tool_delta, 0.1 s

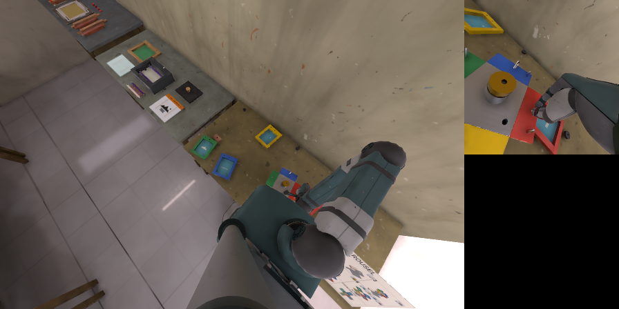R 401 958 133, 0 100 0, 71 0 71, 0, tips 15 37 124, 17 53 125, 6 44 68. Base. Camera 1892, 0 93 36, 100 0 0

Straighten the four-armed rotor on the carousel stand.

R499497499t501511497i502490496m500500497 B500500500
